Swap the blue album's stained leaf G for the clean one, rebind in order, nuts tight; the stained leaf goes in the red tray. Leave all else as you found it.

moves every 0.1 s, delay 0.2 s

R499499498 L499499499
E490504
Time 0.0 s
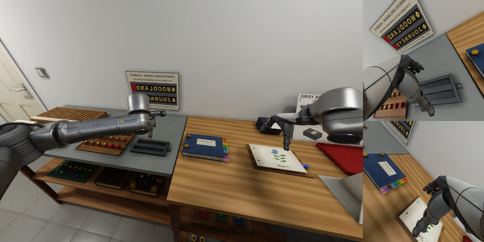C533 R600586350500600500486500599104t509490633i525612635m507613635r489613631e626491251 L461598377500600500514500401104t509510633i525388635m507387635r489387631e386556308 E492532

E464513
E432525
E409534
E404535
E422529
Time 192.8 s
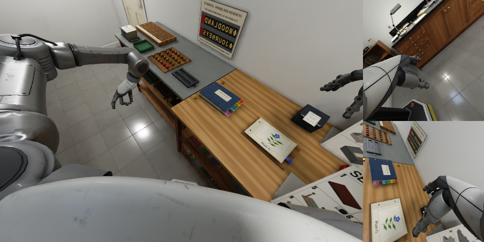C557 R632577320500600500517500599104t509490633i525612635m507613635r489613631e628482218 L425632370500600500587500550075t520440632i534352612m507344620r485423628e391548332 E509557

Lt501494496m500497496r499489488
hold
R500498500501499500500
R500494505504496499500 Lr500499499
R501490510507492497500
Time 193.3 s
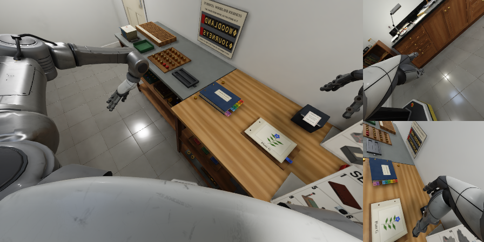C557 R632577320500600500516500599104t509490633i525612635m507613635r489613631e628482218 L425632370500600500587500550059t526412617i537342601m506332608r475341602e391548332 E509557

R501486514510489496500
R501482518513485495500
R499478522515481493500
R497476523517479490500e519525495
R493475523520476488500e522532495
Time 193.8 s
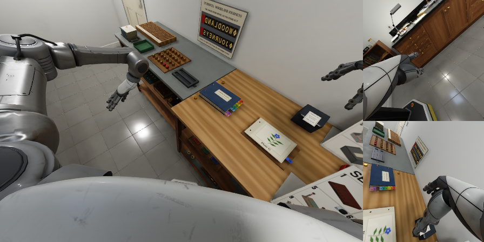C557 R633571327504599515499485599104t509490633i525612635m507613635r489613631e632487215 L425632370500600500587500550059t526412616i537342601m506332608r475340601e391548332 E509557

R488476522521472486500
R483480520521470484500
R477483519522468481500
R470489516522466479500e523543516
R464497514521464476500
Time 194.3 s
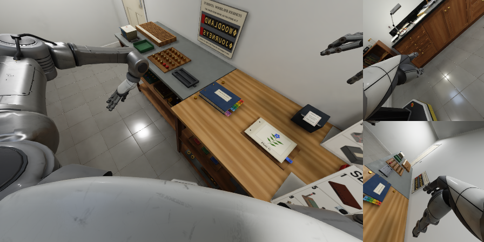C557 R628558342511585552448460576104t509490633i525612635m507613635r489613631e642502213 L425632370500600500587500550059t526412616i537342601m506332608r475340601e391547332 E509557

R459506511520463474500e518541530
R456516508518461472500e515540536
R453523506517460469500e511536543
R455533505515460467500e507531547
R458538505513461467500e501526554
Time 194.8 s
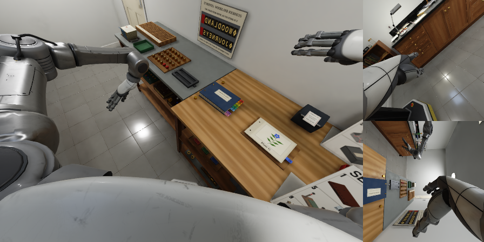C557 R608557351496555583402480509104t509490633i525612635m507613635r489613631e652523225 L425632370500600500587500550059t526412616i537342601m506332608r475340601e391548332 E509557

R463541506511462466500e497519555
R471542506509463465500e492511556
R480541507507465464500e488505555
R489537510505469464500e485501553
R496531512504472465500e483497549
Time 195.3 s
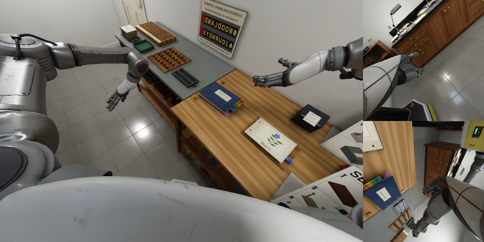C558 R586577355465546582430545445104t509490633i525612635m506613635r489613631e652534250 L425632370500600500587500550059t526412616i537342601m506332608r475340601e391547331 E509557

R503524514503475467500e481494545
R508518515502479469500e480493541
R510511515501483471500e480490536
R511505515501486475500
R510501513501489479500
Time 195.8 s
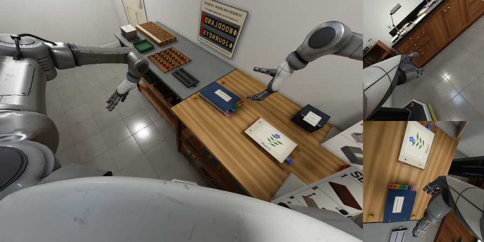C558 R586595362462567564510572432104t509490633i525612635m506613635r489613631e642531277 L425632370500600500587500550059t526412616i537342601m506332608r475340601e391547331 E509557

R509499510500493484500
R507498506500496489500 L500499499
R503498503501498494500
hold
hold
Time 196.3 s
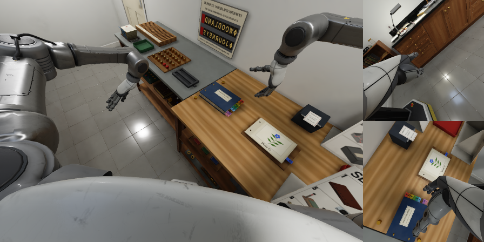C558 R591596368474576559542564436104t509490633i525612635m506613635r489613631e637527284 L425632370500600500587500550059t526412616i537342601m506332608r475340601e391547331 E509557

hold
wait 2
R500498498
R500498497
hold
hold
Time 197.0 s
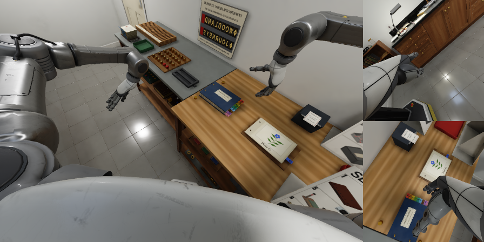C558 R592596368475576560544564437104t509490633i525612635m506613635r489613631e637527284 L425632370500600500587500550059t526412616i537342601m506332608r475340601e391547331 E509557

R499503499
R499523499t501503501i500496501m500496500r500496500
R500543499500500499500t501507501i500493501m500493500r500493500
R501549499t502510501i500490500m500490500r500490500
R501543498t502511500i500490499m500489500r500489500
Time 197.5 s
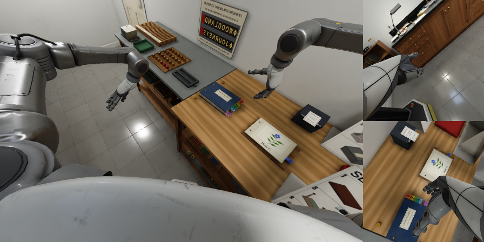C558 R591603368475576560544564437103t509491633i525610636m506611635r489611631e637529285 L425632370500600500587500550059t526412616i537342601m506332608r475340601e391547331 E509557

R500535498t502509499i500491499m500489500r500489500
R500527498500500500500t501509500i500491500m500489500r500489500
R499524498t501509500m500494500r500495500
R500523498t501505500i500494500m500495500r500495500e495510507
R500523499t501503500i500496500m500496500r500496500e495510507
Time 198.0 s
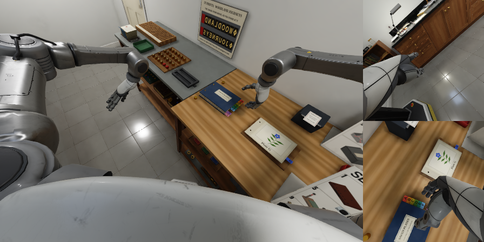C558 R591623368475576560544564437071t511507634i525594635m506594635r489594631e636540288 L425632370500600500587500550059t526412616i537342601m506332608r475340601e391547331 E509557

R500522499t500503500m500498500
R500523498t501519498i499489499m500494499
R500521498t500501500i500499500m500499500
R500512498
hold
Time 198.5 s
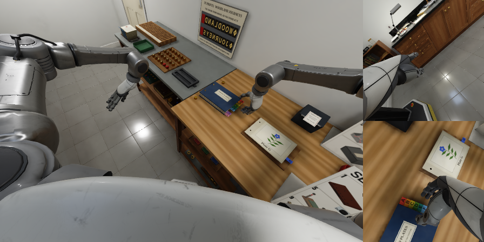C558 R592637368475576560544564437049t514521634i524584635m506587635r489589631e634546290 L425632370500600500587500550059t526412616i537342601m506332608r475340601e391547331 E509557

R500499499
Rt500499500
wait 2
L501500499
L505501499500501498500
L513503499501502495500
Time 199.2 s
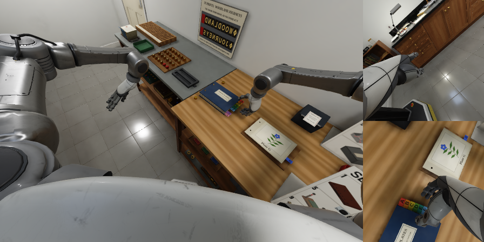C558 R592639368475576560544564437059t512513634i525588635m506589635r489589631e634548291 L425632370500600500587500550059t526412616i537342601m506332608r475340601e391547331 E509557

L522505498501503492500e508502505
L532507498501504488500e508501505
L542508497501505485500e510503506
L552509495501506482500e512505507
L562507494501506478500e514503508
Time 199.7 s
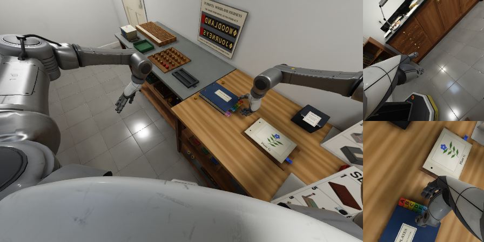C558 R592639368475576560544564437059t512513634i525588635m506589635r489589631e634548291 L437636370515599501588486545059t526412616i537342601m506332608r475340601e393548332 E509557

L571504491502506475500e513504507
L579499487502506472500e514505507
L585494484501505469500e517507508
L590487481501504467500e519505509
L592478478501502466500e521507509
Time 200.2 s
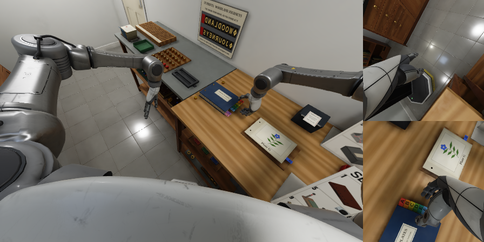C558 R592639368475576560544564437059t512513634i525588635m506589635r489589631e634548291 L482637364560580499575444535059t526412616i537342601m506332608r475340601e402551337 E509557

L593469477500500466500e520506508
L591462477500497465500e522507508
L586456477499495465500e522510507
L578451480498492466500e521509506
L569449484497488468500e523509506
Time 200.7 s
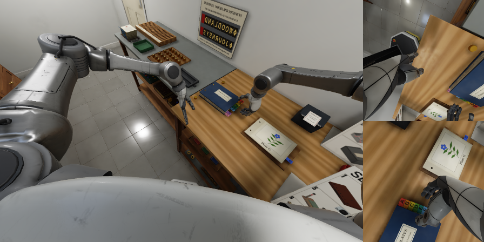C558 R591639368475576560544564437059t512513634i525588635m506589635r489589631e633548291 L528621354593536500534413535059t526412616i537342601m506332608r475340601e411551341 E509557

L560449489497485471500e523510505
L551452494496482474500e526510505
L541458499496480477500e526510504
L531467503496478482500e526511503
L521475506495476486500e525511502
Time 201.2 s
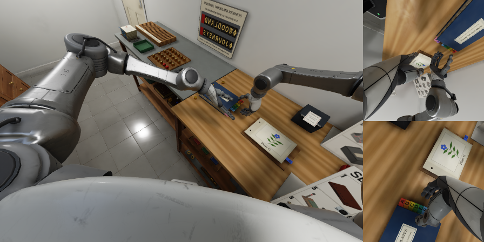C558 R591639368475576560544564437059t512513634i525588635m506589635r489589631e633548291 L564591349594482529471413541059t526412616i537342601m506332608r475340601e428553345 E509557

L512484507495475491500e526512501
L505489508497475495500e525507501
L498494508498476499500e523503501
L492496507500476502500e523503500
L487495505502477504500e522499500
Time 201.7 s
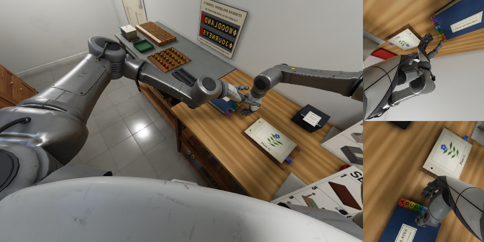C558 R591639368475576560544564437059t512513634i525588635m506589635r489589631e633548291 L570583355572473564445421528059t526412616i537342601m506332608r475340601e439556346 E509557

L484494503503478506500e520497500
L481493502504480508500e521497499
L479491500505481509500e519496499
L478490498505483509500e516496499
L478490497505485510500e514495499
